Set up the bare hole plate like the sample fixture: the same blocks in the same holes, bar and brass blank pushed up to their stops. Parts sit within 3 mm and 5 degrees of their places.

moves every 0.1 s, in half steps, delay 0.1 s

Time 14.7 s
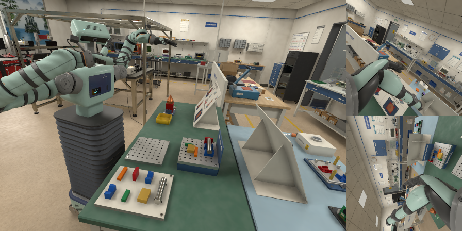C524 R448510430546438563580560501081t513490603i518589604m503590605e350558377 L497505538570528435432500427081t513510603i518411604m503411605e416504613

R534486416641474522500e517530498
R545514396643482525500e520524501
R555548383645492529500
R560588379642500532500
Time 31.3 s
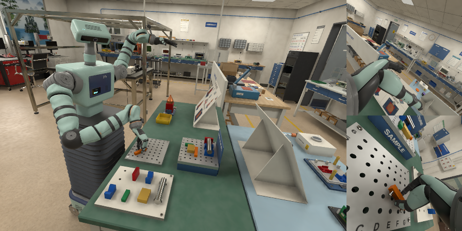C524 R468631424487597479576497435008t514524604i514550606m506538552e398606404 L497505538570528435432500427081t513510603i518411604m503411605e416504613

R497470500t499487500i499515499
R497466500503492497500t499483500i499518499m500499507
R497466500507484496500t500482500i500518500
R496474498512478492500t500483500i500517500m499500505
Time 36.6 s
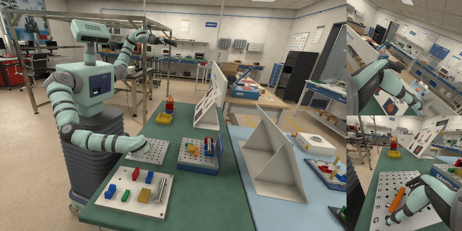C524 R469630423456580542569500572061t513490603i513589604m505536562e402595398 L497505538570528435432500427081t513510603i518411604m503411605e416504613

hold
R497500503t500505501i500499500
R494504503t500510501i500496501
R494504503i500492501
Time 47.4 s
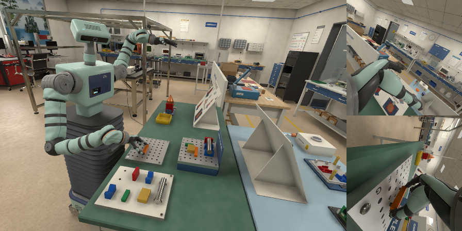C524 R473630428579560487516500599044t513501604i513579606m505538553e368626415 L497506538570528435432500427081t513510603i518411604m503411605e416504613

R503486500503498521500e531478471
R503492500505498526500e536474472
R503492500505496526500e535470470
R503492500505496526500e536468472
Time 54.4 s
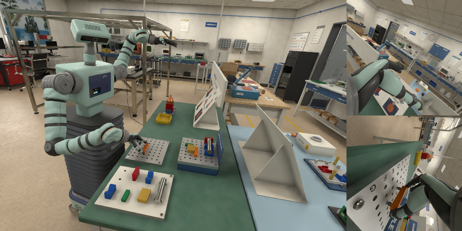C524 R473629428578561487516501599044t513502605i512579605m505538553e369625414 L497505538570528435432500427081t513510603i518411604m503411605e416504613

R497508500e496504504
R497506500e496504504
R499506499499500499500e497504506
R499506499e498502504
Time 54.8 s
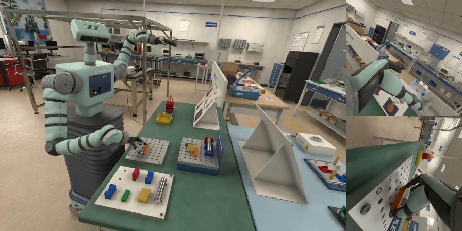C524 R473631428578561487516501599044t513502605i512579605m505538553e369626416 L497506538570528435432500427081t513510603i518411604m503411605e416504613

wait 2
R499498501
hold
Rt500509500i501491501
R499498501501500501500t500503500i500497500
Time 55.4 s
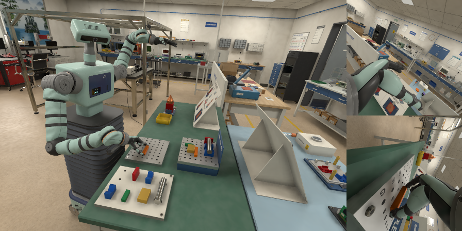C524 R473632428579560487516501599044t512502605i512579605m505538553e368626416 L497505538570528435432500427081t513510603i518411604m503411605e416504613

Rt500499500i500501500
R499496499500500503500i500502500
R499494499501500504500t500499500i500502500
R499494501501500504500t500498500i500502500
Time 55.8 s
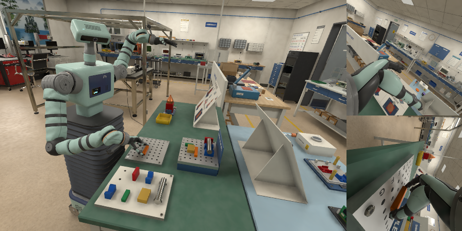C524 R473632427577562487516501599047t512500604i512582605m505538553e369626416 L497505538570528435432500427081t513510603i518411604m503411605e416504613

R499492501500500503500t500494500i500505499m500500501
R499484501t501491499i501506499m500499505
R497472500500502500500i501505499m500499506
R499458499500506503500t501496499m500499506
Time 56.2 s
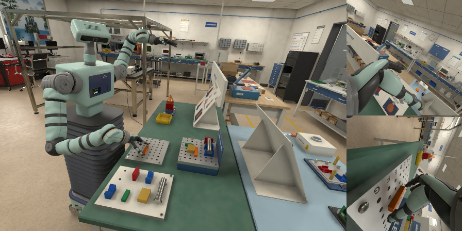C524 R473630428576564487516501599057t512493604i512588604m505537556e370625414 L497505538570528435432500427081t513510603i518411604m503411605e416504613

R499450499500512503500m500500505
R497466500
Rt500499500
hold
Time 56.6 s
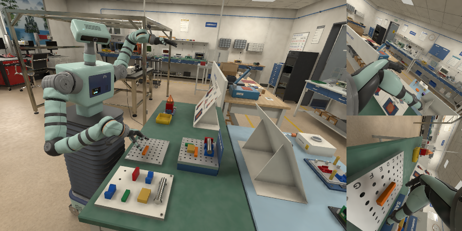C524 R472622427574565483522501598060t513490603i512589604m505536562e371623411 L497505538570528435432500427081t513510603i518411604m503411605e416504613

hold
R499476487501516504500t499510501i500495501
R498456472504530507500t500512501i500489501e513492491
R496462460504534507500t500511501i500489501
R496476452504536507500t500511500i500488500
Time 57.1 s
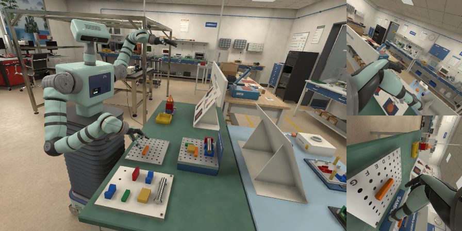C524 R472618424570567475533500595050t513497605i512583605m505536562e373621409 L497505538570528435432500427081t513510603i518411604m503411605e416504613

R496486446503536506500t500512500i500487500
R496494443503536506500t500512500i500488500
R496496443504534507500t500503500i500497500e506498500
R496496443504534507500t501506500i501494500m500500498
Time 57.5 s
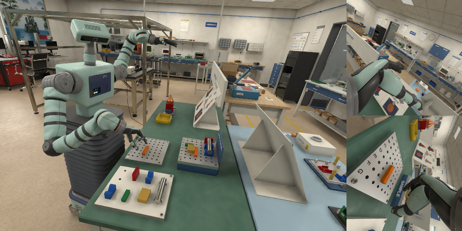C524 R471615412558571460557500582029t513511605i512567605m505536562e373620407 L497505538570528435432500427081t513510603i518411604m503411605e416504613

R496496443505536506500t500501500i500497500m500500501
R496496443505536506500t500503500m500500501
R496496443505536506500i500497500m500500501
R496496443506536503500t500507499i501493499m500500498e517498503
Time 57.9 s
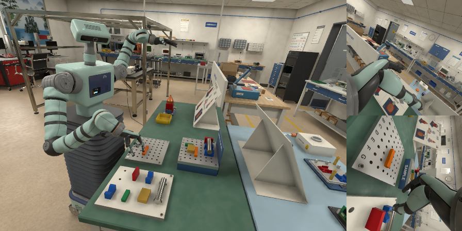C524 R470615398542576450577500564023t513514605i513563605m505536562e375619407 L497505538570528435432500427081t513510603i518411604m503411605e416504613

R496496443506536503500t500501500i500501500m500501500e518500505
R496496443507534505500i500503500m500500501e520494501
R496496443507534505500m500500501
R496496443507536502500
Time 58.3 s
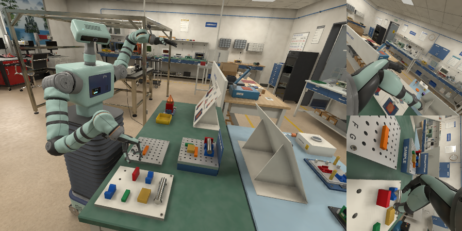C524 R469615385525580445591500541020t513517605i513562605m505537562e378618407 L497505538570528435432500427081t513510603i518411604m503411605e416504613

R496496443507536502500
R498496442507536502500
R497498440507536502500
R495502442506536500500
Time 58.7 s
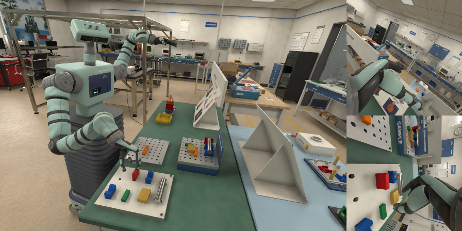C524 R468615372508584446599500515022t513516605i513563605m505537562e383616406 L497505538570528435432500427081t513510603i518411604m503411605e416504613

R498510448506534500500
R498520453507532499500
R497526470504522499500
R496528487500512500500
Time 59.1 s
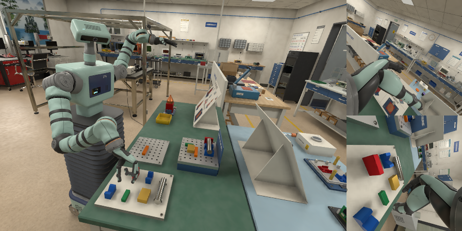C524 R467618360495587451599500489022t513516605i513564605m505537562e387614405 L497505538570528435432500427081t513510603i518411604m503411605e416504613

R497520497500504500500
R499508501
hold
R499498501
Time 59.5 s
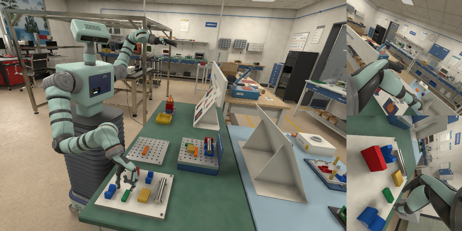C524 R467623358492587452599500484022t513516605i513564605m505537562e386614406 L497505538570528435432500427081t513510603i518411604m503411605e416504613

hold
hold
R500506500t500504500i500498500
R499514501t500506500i500496500
R499520501t500506500i500496500
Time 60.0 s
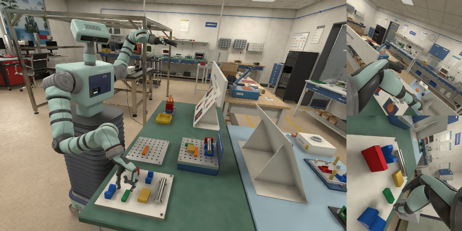C524 R467624358492587452599500484021t513516605i513563605m505537562e386615406 L497505538570528435432500427081t513510603i518411604m503411605e416504613

R499524501t500506500i500496500
R499524501t500505500i500496500
R499518501t500505500i500496500
R499512501t500505500i500496500
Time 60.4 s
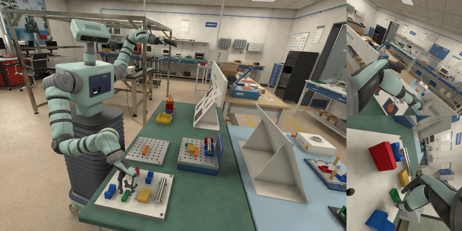C524 R467630358492587452599500484011t513524605i513558605m505536562e384616407 L497505538570528435432500427081t513510603i518411604m503411605e416504613

R499508501t500505500i500496500
Ri500496500
Rt500500499i500496500
hold
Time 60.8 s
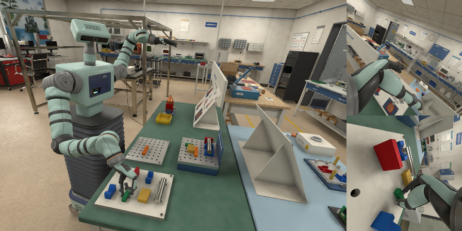C524 R467632358492587452599500484005t513527605i513554605m505536562e384616407 L497505538570528435432500427081t513510603i518411604m503411605e416504613

Rt500507498i500497499
Rt501512497i501494498m500500498
Rt501515496i501491497m500500497
Rt501513497
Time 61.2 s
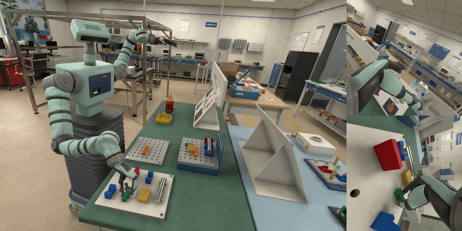C524 R467632358492587452599500484004t512528604i513553605m505537562e384616407 L497505538570528435432500427081t513510603i518411604m503411605e416504613

R500492500i501490497m500500497
R500484500
R499474501m500500497
R499464501500498500500
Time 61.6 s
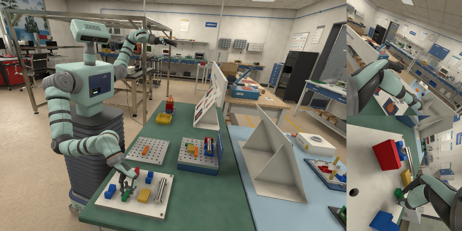C524 R467631358492587452599500484003t512529605i513553605m505537558e384616407 L497505538570528435432500427081t513510603i518411604m503411605e416504613

R497452506500486500500
R497442517500474500500t502511496m500500498
R494446538500468500500
R494458558500464500500
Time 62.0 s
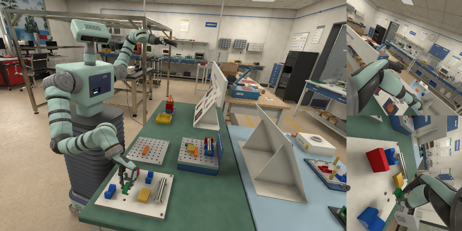C524 R467621360497587451600500494003t512530605i513553605m505537556e384614404 L497505538570528435432500427081t513510603i518411604m503411605e416504613

R493476569500462500500t501511496m500500498
R494492576500462500500e485516511
R494498579500462500500e488516514
R496498578501462501500e488512508
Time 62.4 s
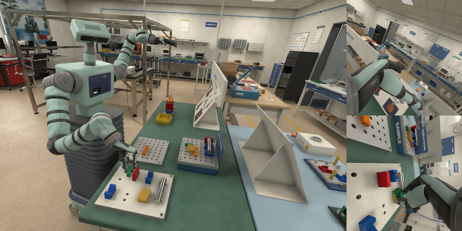C524 R467616374511587452598500522003t513529604i513553605m505537554e381616405 L497505538570528435432500427081t513510603i518411604m503411605e416504613

R496498578501462501500e490508507
R494500579503462500500e490508507
R494498579503462500500e493506507
R494498579501462501500e497506506
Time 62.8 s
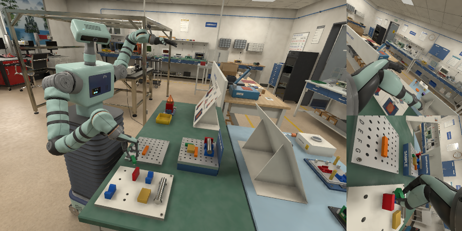C524 R467616391524587456588500548003t513529604i513553605m505537553e379618407 L497505538570528435432500427081t513510603i518411604m503411605e416504613

R496500578501460501500e500504506
R496500578503460500500e501504504
R496498578501462499500e504504504
R494498576500462500500e508502506
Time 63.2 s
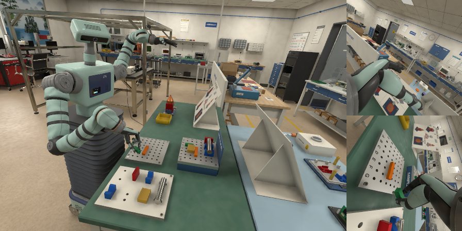C524 R467616409535587465570500572003t513530604i513553605m505537553e378619408 L497505538570528435432500427081t513510603i518411604m503411605e416504613

R494498576501462501500e514500506
R496498578503462500500e515500508
R496500578501462501500e518500508
R496504575501462501500e519500512
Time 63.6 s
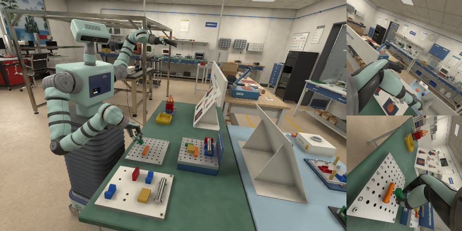C524 R466616426544587476547500588003t513530604i513553605m505537553e381619409 L497506538570528435432500427081t513510603i518411604m503411605e416504613

R498518565503464500500e512508519
R497534549501466499500e505514523
R497538530500476500500
R497532511500488500500
